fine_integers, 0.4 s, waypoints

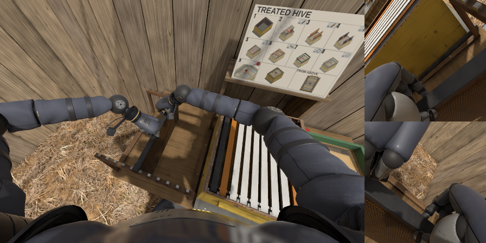R 570 90 249, 14 -5 -99, 34 94 0, 8, tips 15 31 124, 15 64 126, 7 44 65, -10 41 57, -21 40 52. L 438 138 250, 13 -5 -99, 34 94 0, 8, tips 15 -31 124, 16 -64 125, 7 -44 65, -10 -41 57, -21 -41 53. Base. Head 0 54. Camera 124 1 807, 58 0 -81, 0 -100 0
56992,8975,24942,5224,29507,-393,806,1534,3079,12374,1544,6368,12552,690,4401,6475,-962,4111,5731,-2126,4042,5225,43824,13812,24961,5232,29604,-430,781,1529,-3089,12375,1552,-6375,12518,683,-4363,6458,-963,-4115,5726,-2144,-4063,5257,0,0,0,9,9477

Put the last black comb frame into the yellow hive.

56957,8934,32040,5180,29548,-407,0,2097,7154,10223,2500,2083,9982,692,4501,6291,-1039,4142,5660,-2101,4066,5139,43903,13786,32032,5237,29630,-396,0,2020,-7134,10202,2333,-2292,10146,682,-4467,6287,-969,-4130,5685,-2144,-4155,5074,-1,0,2,7,9475
